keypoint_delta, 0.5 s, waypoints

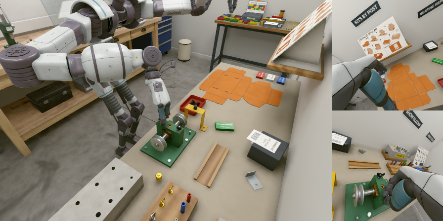R -14 524 610, 1 100 0, 23 0 -97, 3, tips 18 45 152, 31 59 151, 11 76 154. L 294 194 1154, 0 100 0, -91 0 42, 119, tips 22 14 152, 30 -130 154, 6 -130 154. Base. Camera 656, 0 63 78, 100 0 0

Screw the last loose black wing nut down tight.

R499500499499500504498500495t501498500i501503500m500501500 L499499500 B500500500
